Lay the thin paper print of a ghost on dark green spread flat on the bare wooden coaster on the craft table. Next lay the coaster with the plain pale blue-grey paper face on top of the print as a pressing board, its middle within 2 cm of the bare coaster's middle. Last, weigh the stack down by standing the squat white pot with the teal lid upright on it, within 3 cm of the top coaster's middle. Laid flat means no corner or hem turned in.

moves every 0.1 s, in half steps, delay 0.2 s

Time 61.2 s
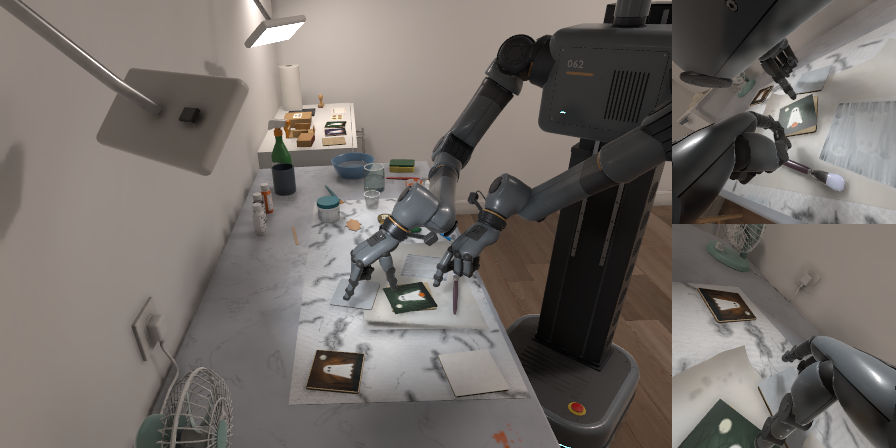C528 R510654463493600498404493473070t517487622i529604624m506544575r487540566e575609553 L564657471494600495581508558000t535422594i530389620m506460565r487462559e638559432

R423496529500524500500 L426498486496528506500e487496516
R417496531500526500500 L422504487496528506500e487506520
R419500531500524500500 L426510488498526506500e487518522
R425504528500520500500 L434512488498520506500e489522524
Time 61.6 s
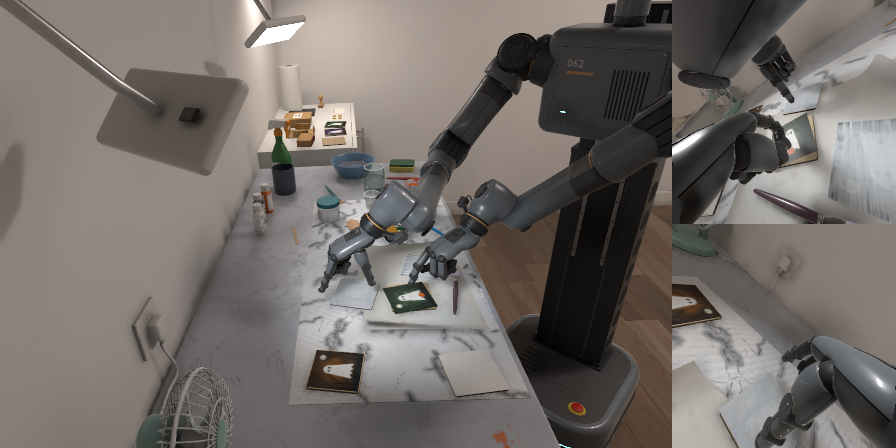C528 R496653468494600499401494489070t517487622i529604624m506544575r487540566e571606549 L550656469489599495590512541000t535422594i530389620m506460565r487462559e636558434

R429508528500518500500 L452518492500514504500e491526524
R433506526500516500500 L468522495500510504500
R445510522500514500500 L484526497
R460516515500510500500 L494526500e504536510
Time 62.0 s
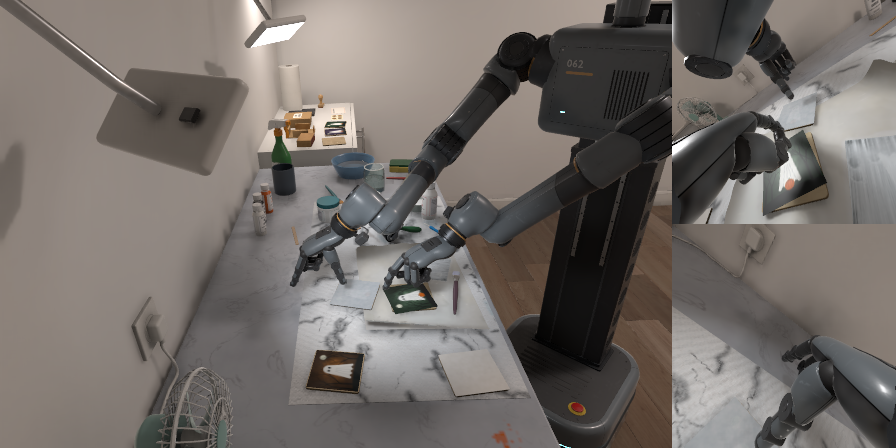C528 R479654474495600500400495505070t517487622i529604624m506544575r487540566e566600543 L537659467486599496595515528000t535422594i530389620m506460565r487462559e633563440

R480522507 L500524500e508534506
R494526502 L502520500e508530504
R500524500500500502500 L500512500e508518502
R502520500
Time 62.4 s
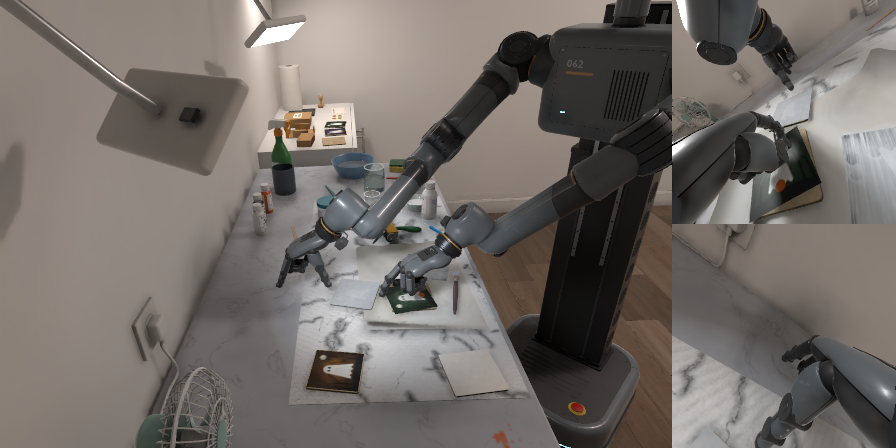C528 R472658477495600500401495510070t517487622i529604624m506544575r487540566e564595536 L536665467485599496595516527000t535422594i530389620m506460565r487462559e634570443

Li500501501
R500504500
Li500502501
hold
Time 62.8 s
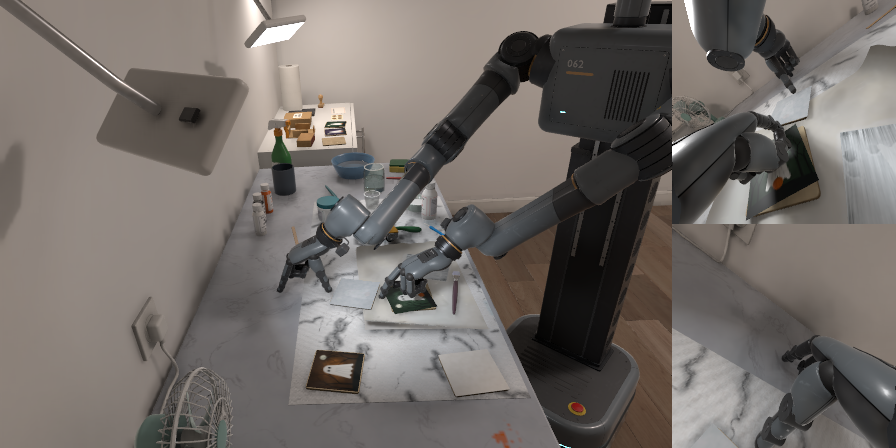C528 R472661477495600500401495511070t517487622i529604624m506544575r487540566e565595534 L536666467484599496595516527000t535422594i530389620m506460565r487462559e634572443

R502504502500502500500
R506504504500510500500
R510504508500520502500 Li500502501
R512504510502526502500
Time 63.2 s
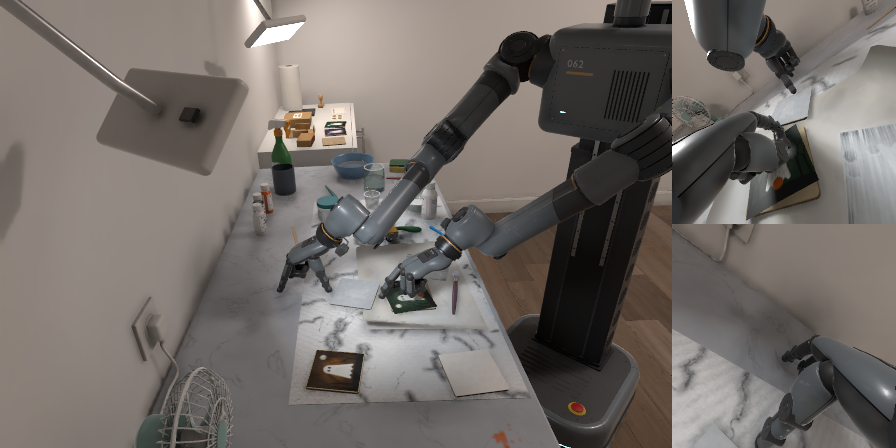C528 R472661477495600500401495512070t517487622i529604624m506544575r487540566e565595534 L536666467484599496595516527000t535422594i530389620m506460565r487462559e634572443

R514504510502524500500t500498499 Li500503501
R514504506500516500500t500497499
R512504502t499496499 L498502500
R510504498t500497499
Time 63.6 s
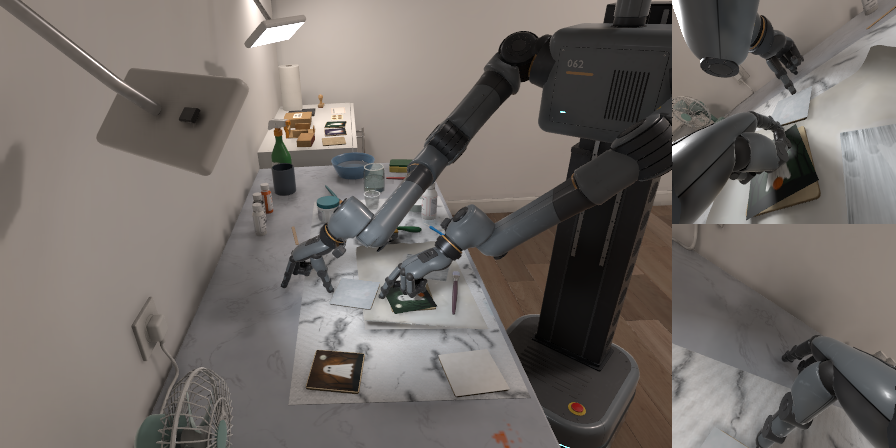C528 R475661479495600501404495528068t517489622i529604624m506544575r487540566e566595532 L536666467484599496595516527000t535422594i530389621m506460565r487462559e634572443

R512504498t500496499
R512504496
R510504498
R508504498t500495498
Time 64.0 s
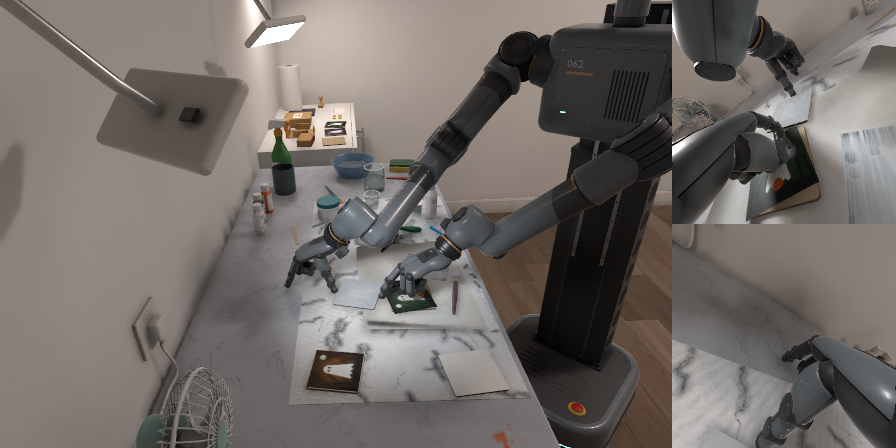C528 R477661479495600501405495530068t517489622i529604624m506544575r487540566e567597533 L535666467484599496595516527000t535422594i530390621m506460565r487462559e634572443

L498502500
Rt500493498 Li500501500
Rt500493498
Rt499492497
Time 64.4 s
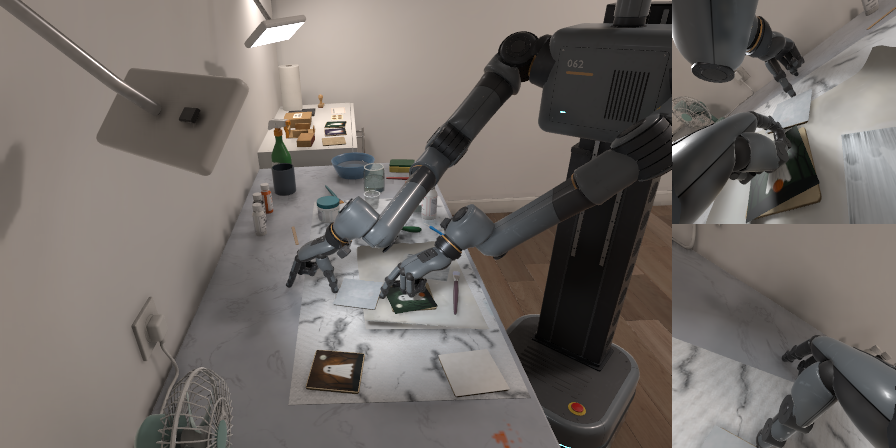C528 R477661479495600501405495530067t517490622i529604624m506544575r487540566e567597534 L535665467484599496595517527000t535422594i529392621m506460565r487462559e634572443

hold
hold
R506504498t499491497 L498502500
R508504496 L496502500i500498499
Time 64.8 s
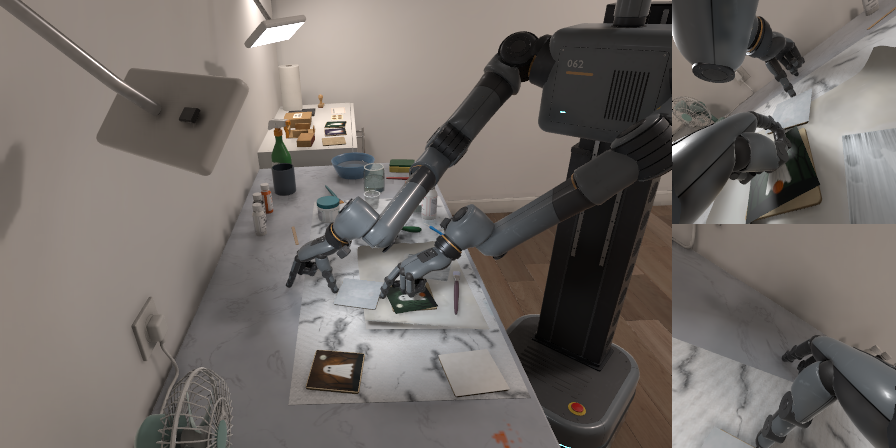C528 R477661479495600501405495530068t517489623i529604624m506544575r487540566e567597534 L535665467484599496595517527000t535422594i529392621m506460565r487462559e634572443

R508498498 L496496502i500497499
R506492498t500489496 L498490502
R504486498 L498484500i501495499
R502484498t500489496 L496480500i501493498
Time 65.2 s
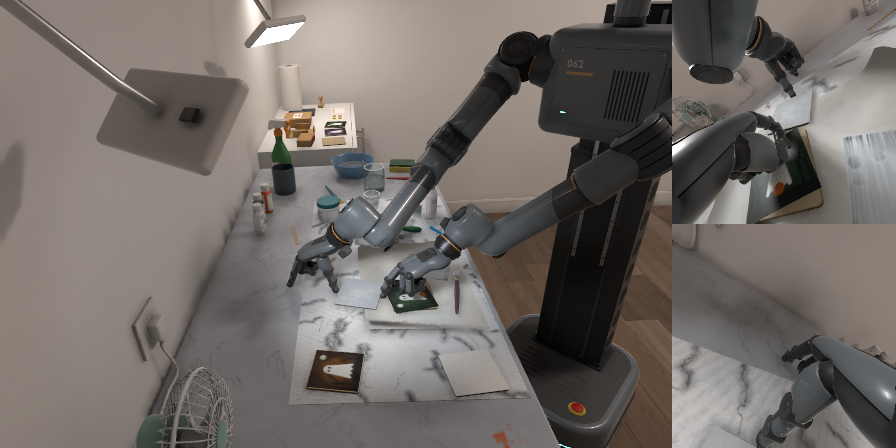C528 R478661479495600501405495530067t517490623i529604624m506544575r487540566e567598534 L535665467484599496595516528000t535422594i529395622m506460565r487462559e634572443

R504484498 L496480502i501491498
R504484498t499489496 L498482502i501492498
hold
Rt498489495 L496494500i501492497
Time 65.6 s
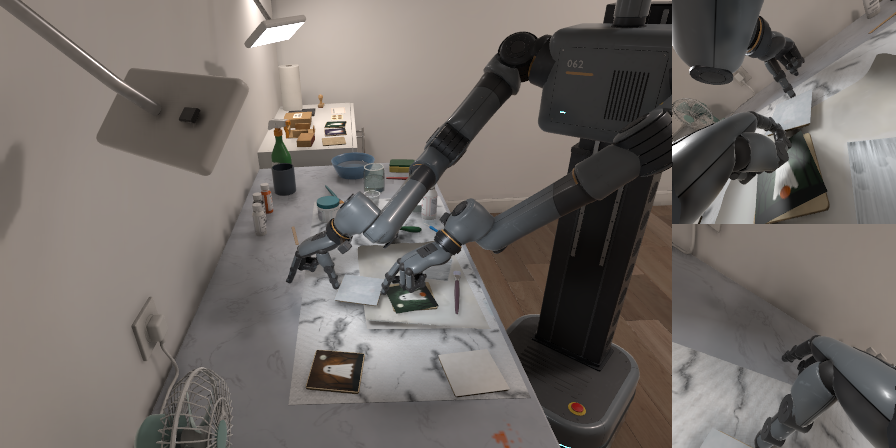C528 R478658479494600501405494530069t518488622i529604624m506544575r487540566e567598536 L535662467485599496595516528000t535422594i529396623m506460565r487462559e634569442

R504500498 Li501491496
Li501490496
hold
R506498498 L498496502i501489495
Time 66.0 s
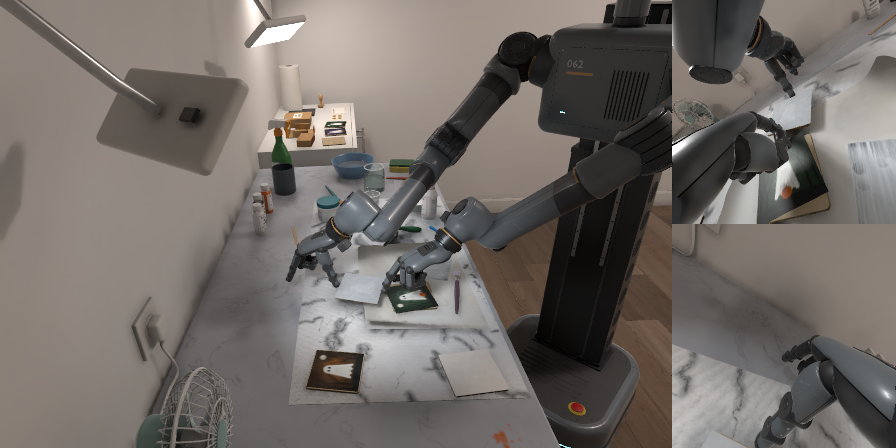C528 R478657479494600501405494530069t517488622i529604624m506544575r487540566e567598536 L535661467485599496595516528000t535422594i529396623m506460565r487462559e634569441

R516498491500496500500t498489495 L508494502500498500500i501488495
R530496487500492500500t498488495 L522492503500494500500i501487494
R545494481500488498500 L538488505500490500500i502486494e507484480
R555492476500486498500 L548488506500488500500i502485493
R559492474500484498500e515522526 L552490506500486500500
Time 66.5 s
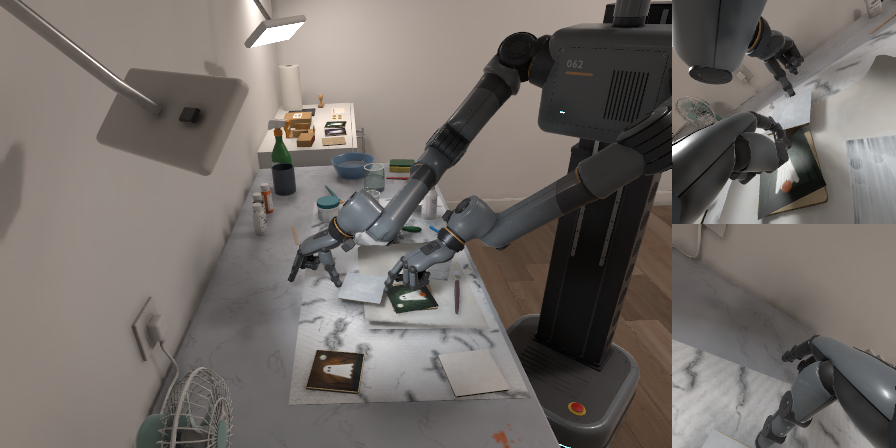C528 R480656478494600501404494528068t517489622i529604624m506544575r487540566e567600537 L538661467485599496594515530000t535422594i529394622m506460565r487462559e635568439

R561496472500484498500t499486494e515520524 L554494506500486500500
R563502472500484498500t499485494 L552496506500486500500i501487494
R565506472500484498500t499485493 L552500506500486500500
R563508474500484498500t499484493 L550502506498486500500i501488495e512500488
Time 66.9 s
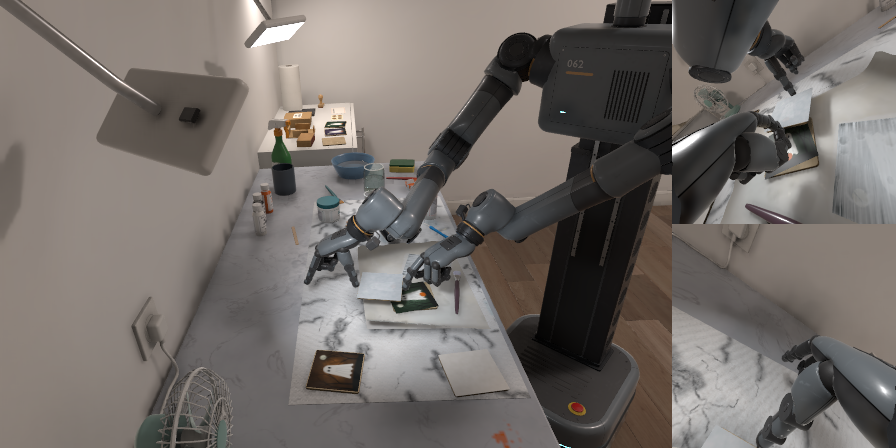C528 R491655473494600501402494518067t517490623i529604624m506544575r487540566e570604542 L550659468486599494591515540000t535422594i530390620m506460565r487462559e639566433

R559508474500484498500 L544504505498488500500
R549508480500488498500t499484493 L532504503500492500500
R538506485500492498500t499483492 L520502501500494500500
R524506491 L508498500
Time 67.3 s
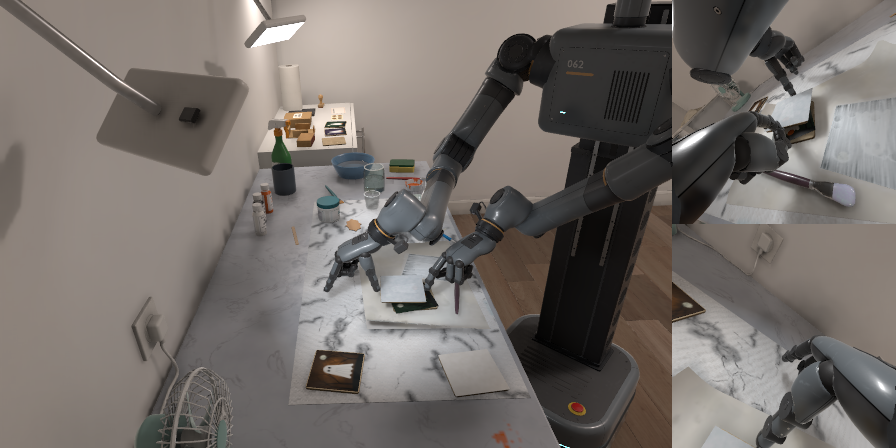C528 R503656468494600500400494507068t517489623i529604624m506544575r487540566e574608545 L562660470487599492586515549000t535422594i530390620m506460565r487462559e642567430

R512504496500496498500t499482492
hold
hold
R508500498 L492496500
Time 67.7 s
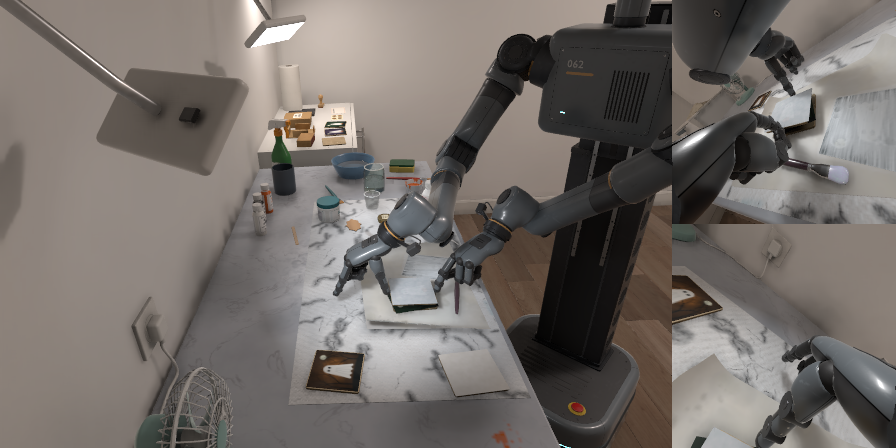C528 R506657466494600500400494503068t517489622i529604624m506544575r487540566e576609546 L566661470487599492584515552000t535422594i529391621m506460565r487462559e643568429

hold
Li501486494
hold
hold
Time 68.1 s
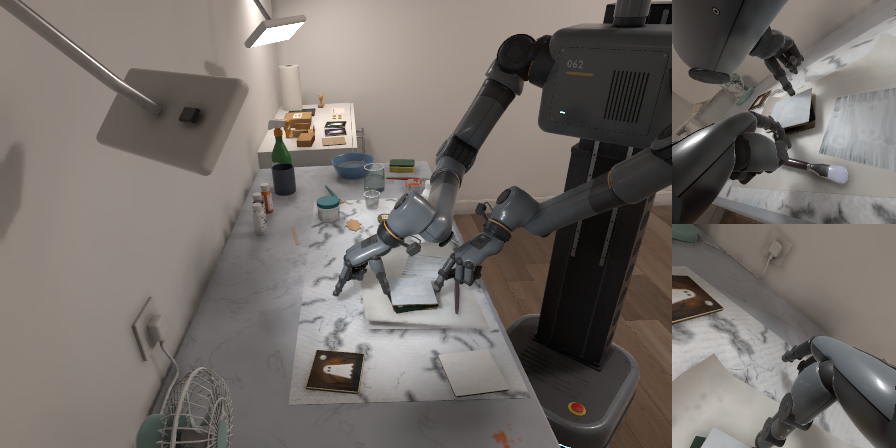C528 R506657466494600500400494503069t517488622i529604624m506544575r487540566e576609546 L566661470487599492584515552000t535422594i529391621m506460565r487462559e643568429

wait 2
Li502484491
hold
Rt498484493 Li502485492
hold
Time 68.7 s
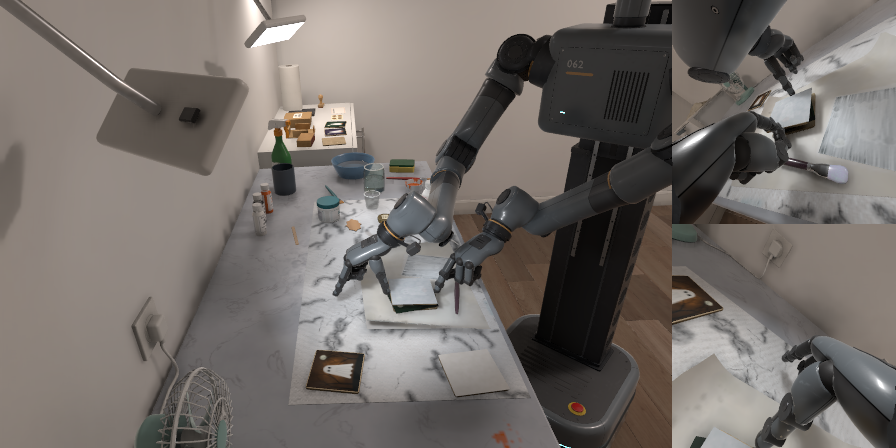C528 R506657466494600500400494503069t517488622i529604624m506544575r487540566e576609546 L566661470488599492584515552000t535422594i529391622m506460565r487462559e643568429

hold
Rt499484493
hold
hold
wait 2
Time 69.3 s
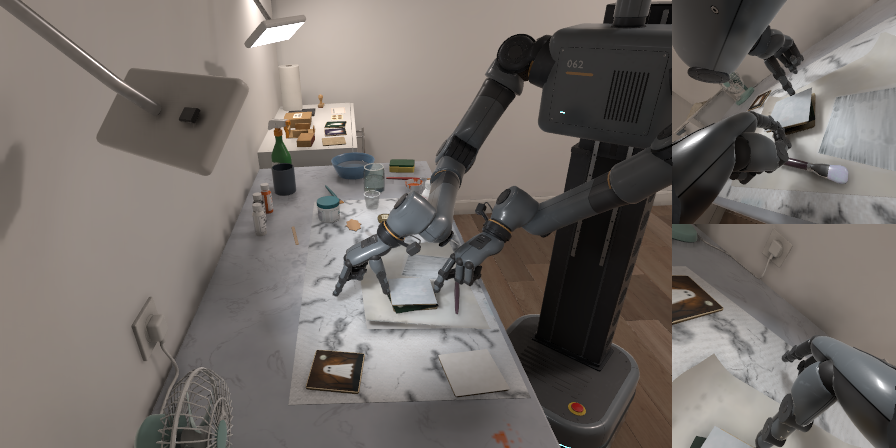C528 R506657466494600500400494503068t517489622i529604624m506544575r487540566e576609546 L566661470488599492584515552000t535422594i530390621m506460565r487462559e643568429

hold
hold
hold
hold
hold
hold
Rt498484493
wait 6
Rt499484493
hold
hold
hold
hold
hold
Rt499485493
hold
hold
hold
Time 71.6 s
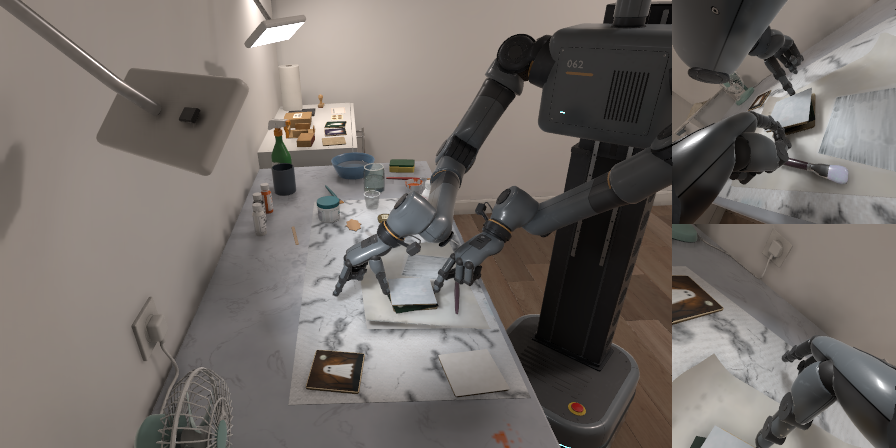C528 R506657466494600500400494503067t517489623i529604624m506544575r487540566e576609546 L566661470487599492584515552000t535422594i530390620m506460565r487462559e643568429

R508506498t499485493 L492502500
R508512498 L492506500
R508514498 L494508500i501487494
R508514500 L494508498
L492504498
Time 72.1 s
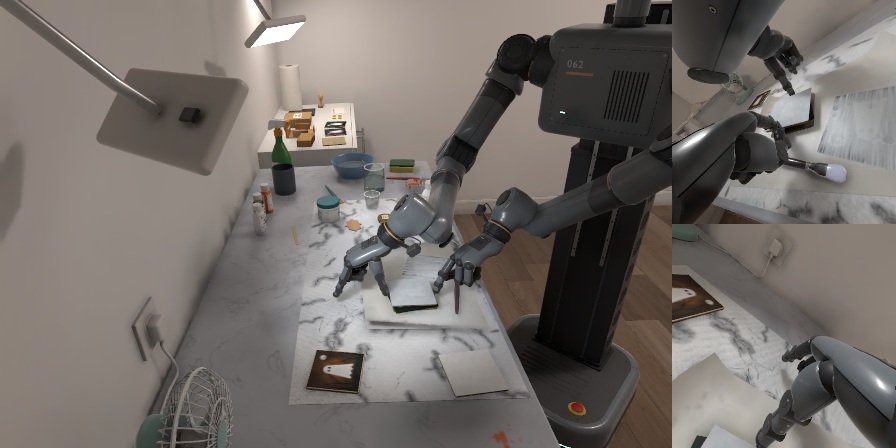C528 R506658466494600500400494503067t518490623i529604624m506544575r487540566e576609546 L566662470487599492584515552000t535422594i530390620m506460565r487462559e643569430

R508504498t498485493
hold
hold
Rt498485494
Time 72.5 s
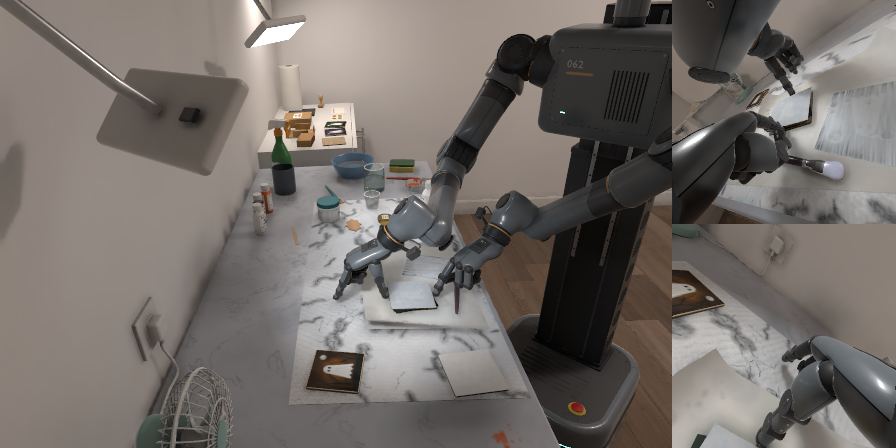C528 R506660466494600500400494503066t518491623i529604624m506544575r487540566e576609545 L566664470487599492584515552000t535422594i530389621m506460565r487462559e643570430

hold
R508504498 L492498498
R508506498 L494502498i501489494
R508506498
Rt499485493 L492498498
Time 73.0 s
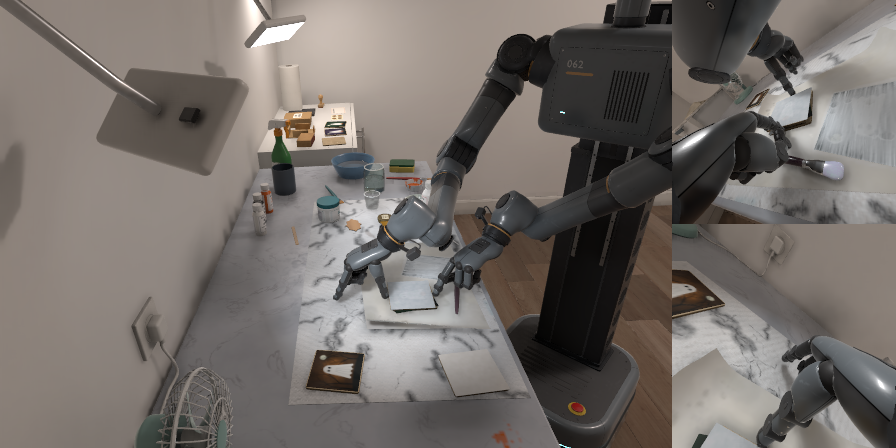C528 R506660466494600500400494503066t517491623i529604624m506544575r487540566e576609545 L566664470487599492584515552000t535422594i530388621m506460565r487462559e643570430

Li501489494
Li501489494
Rt500485494
hold
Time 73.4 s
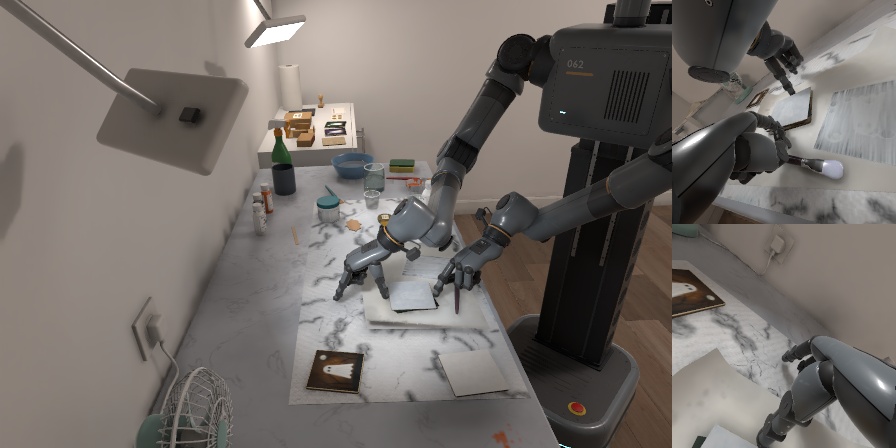C528 R506660466494600500400494503066t517491623i529604624m506544575r487540566e576609545 L566665470487599492584515552000t535422594i530389620m506460565r487462559e644570430

Rt500486494 Li501489495
Li501490495
R504500498 L496496500
R494496498 L506494500
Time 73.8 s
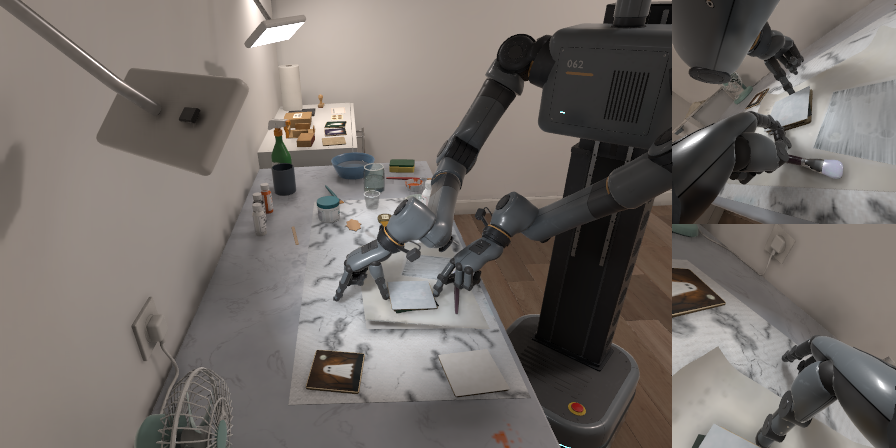C528 R506660466494600500400494503067t518490623i529604624m506544575r487540566e576609545 L566665470487599492584515552000t535422594i530389620m506460565r487462559e644570430

R486488498 L514488498i501491496e502486492
R484474499t499491496 L516480497i501491496
R484462507 L516468497i501494497
R485454525498504500500t499501501 L520458493500500500500i500502501
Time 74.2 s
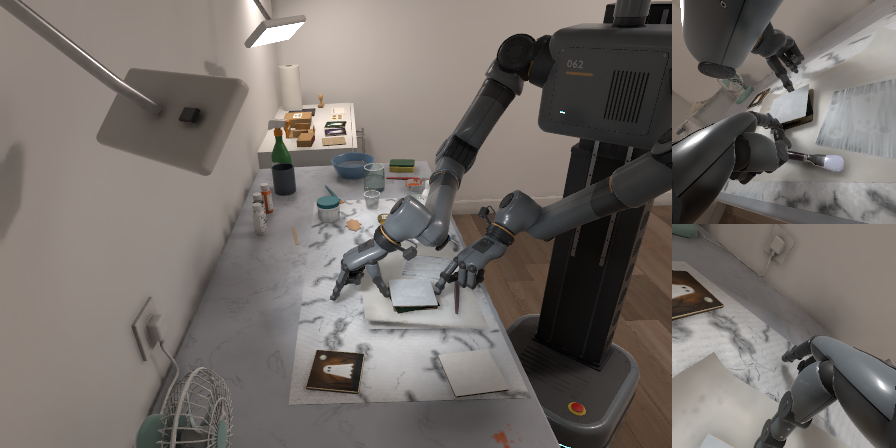C528 R504659466495600500400495503077t517480619i529604624m506544575r487540566e576609545 L568663470487599492584516552000t535422594i530382617m506460565r487462559e644569429

R488456546496506500500t500508504e491502544 L523452481498498502500i499507504
R490462570492508500500t500509504 L531450463496498504500i499511505e529458465
R491466590492510500500 L538452447496498504500i499508504e541454459
R491468598490510500500 L542452437496498506500e553456456
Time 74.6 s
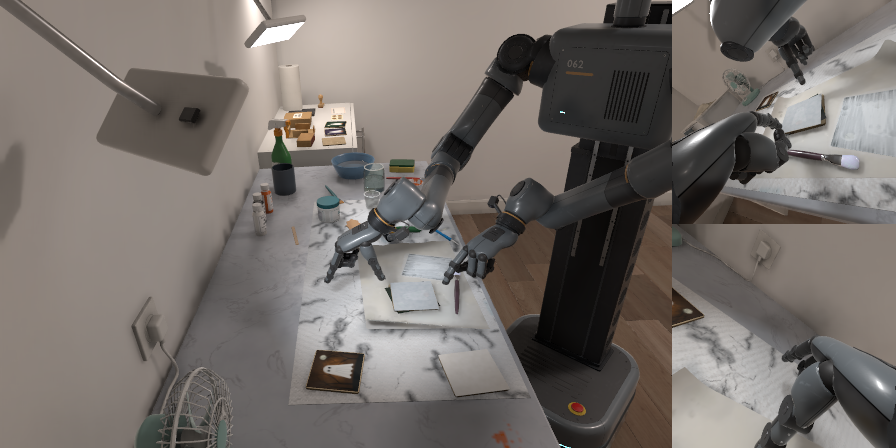C528 R501650472494600498400494506075t517482620i529604624m506544575r487540566e574608549 L573654467485599491584517552000t535422594i530383618m506460565r487462559e647564425

R493468598490510500500 L546452432496496506500e563454456
R493470598492512500500 L546452430496496506500e565454462
R491472600492512500500 L546452430494496506500e569456466
R489476600492512500500 L546452430494496506500e575456470
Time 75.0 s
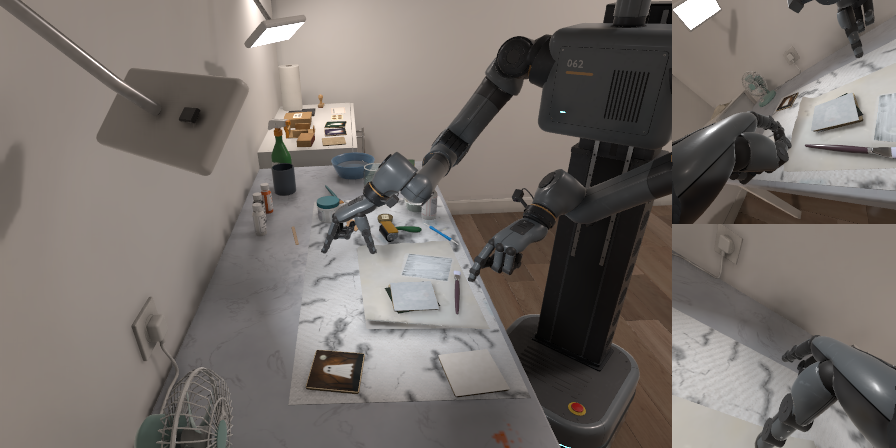C528 R500643493493599491401495513071t517486622i529604624m506544575r487540566e577610567 L582643453481597488582522553000t535422594i530390621m506460565r487462559e658554415

R489478602492510500500 L544454435496496506500e577456475
R487482602490510500500 L538460443496498506500e568458484
R487488602490512500500 L530470453496498504500
R485492603492512500500 L521476463498498502500
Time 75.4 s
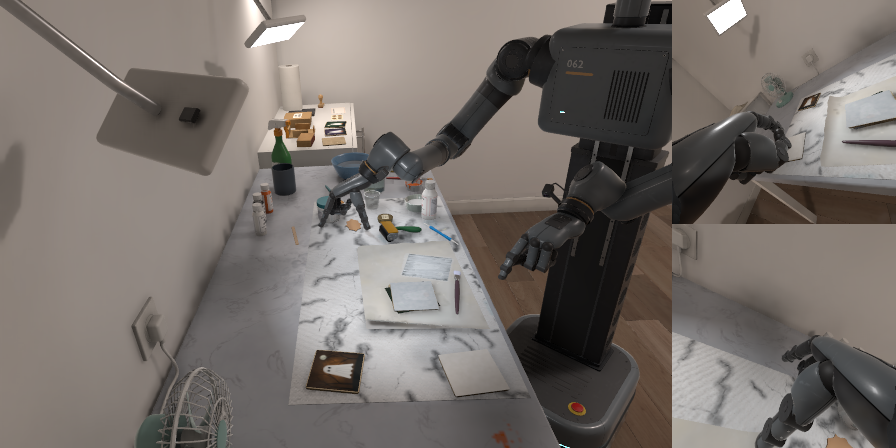C528 R498637515492598485402495521071t517486622i529604624m506544575r487540566e582610583 L591633438477596484579528554000t535422594i530390621m506460565r487462559e674544409

R485498603492510500500 L513486478
R485504605492510500500 L508494490
R485506605492510500500
R483510603492510502500 L500500500498500502500
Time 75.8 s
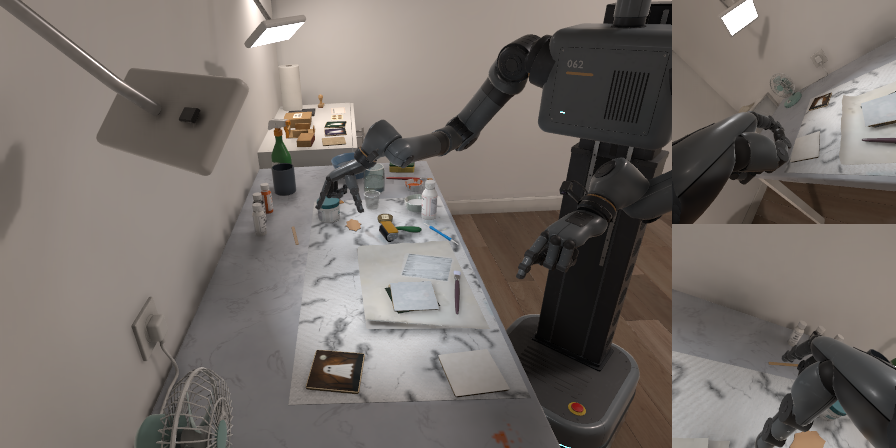C528 R495636537490597478404497529071t517486622i529604624m506544575r487540566e591608596 L595629431475595483578530555000t535422594i530390621m506460565r487462559e684539407

R481514601494510502500
R483516601494510500500e529484533 L500500500500500500500
R485514595492510500500
R487512584494508500500
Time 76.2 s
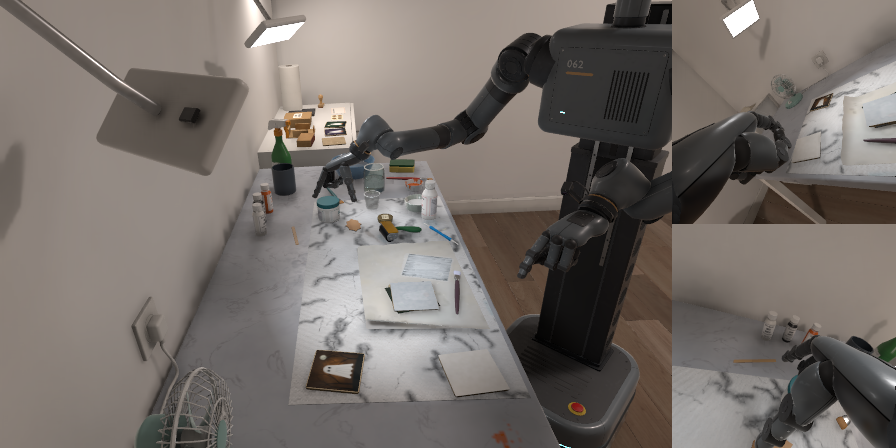C528 R491638558488596473407498536071t517486622i529604624m506544575r487540566e599606604 L595629431474595482578531554000t535422594i530390621m506460565r487462559e685539407

R488508568494506500500
R492506550496504502500
R495504532498504502500
R499502516
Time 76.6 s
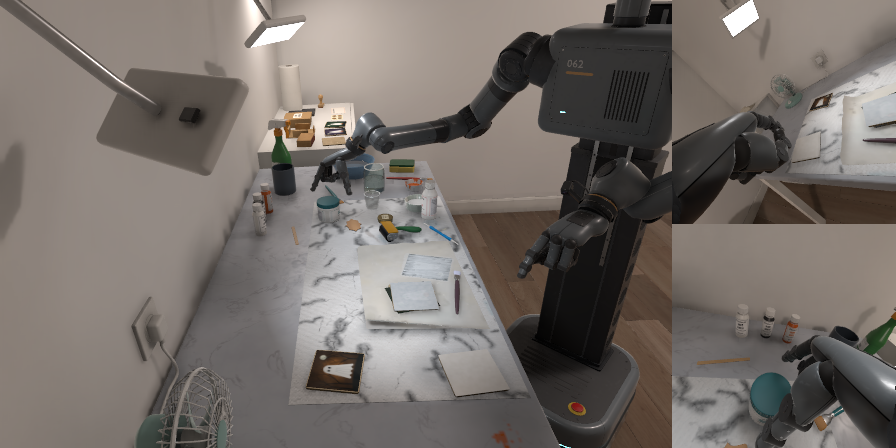C528 R488640575486594469409500541071t517486622i529604624m506544575r487540566e603603609 L595629431475595482578531554000t535422594i530390621m506460565r487462559e685539407

hold
R500500500
hold
hold
hold
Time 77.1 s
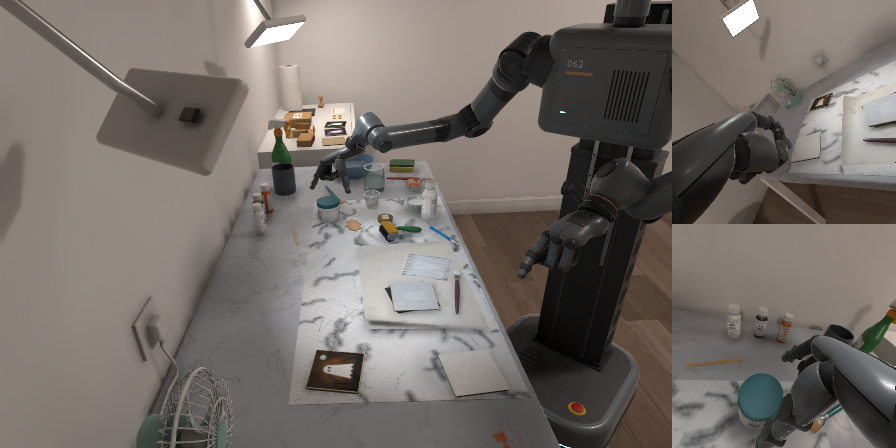C528 R488641578485594469409500542071t517486622i529604624m506544575r487540566e604603610 L595629431475595482578531554000t535422594i530390621m506460565r487462559e685539407

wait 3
Rm500501508
Ri500502499m500510529
Rm500538546
Ri500503499m500560540
Rm500547522 L498500500
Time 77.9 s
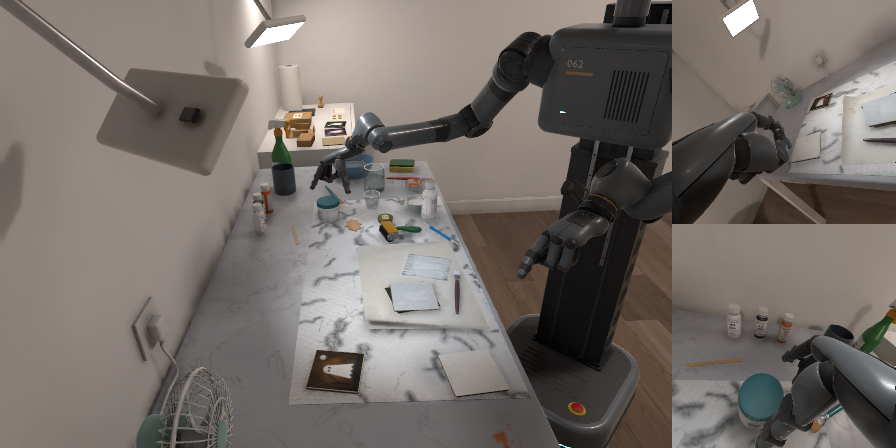C528 R488641578485594469409500542071t517487622i529603625m506546593r487540566e604603609 L595629431475595482578531554000t535422594i530390621m506460565r487462559e685539407

Rm500532504
hold
Rm500507499
R500504498
